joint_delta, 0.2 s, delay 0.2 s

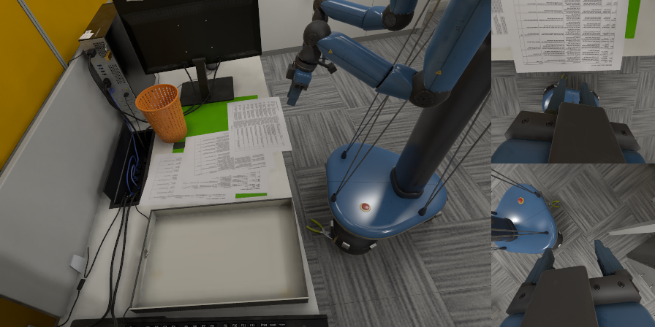R joints 41 -7 99 23 -102 -111, 337 -326 741, 11 41 -91, 96 -29 -1, 80. L joints -27 -5 116 -8 -96 25, 428 72 843, 29 0 -96, 0 -100 0, 30. Torso joints 673. Base. Camera 424 849 1436, 16 -62 -76, -99 -12 -11

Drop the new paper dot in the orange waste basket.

R502498504494505489500 B500500500
